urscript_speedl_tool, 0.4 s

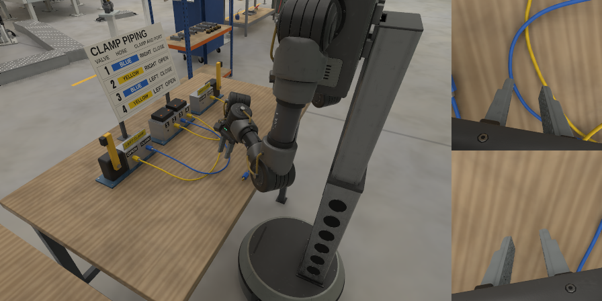R 280 661 1364, 1 98 21, 100 1 -6, 33. L -8 660 836, -25 96 -11, -58 -6 81, 33. Base. Camera 1572, 0 61 79, 100 0 0

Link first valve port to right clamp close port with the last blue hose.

speedl(in_tool([0.093, 0.216, 0.035, -0.13, 0.01, 0.68]), a=5) # right
rq_move(179) # right
speedl(in_tool([-0.022, -0.172, -0.001, 0.14, -0.03, -0.71]), a=5) # left
rq_move(179) # left
set_base([0.000, 0.000, 0.000])
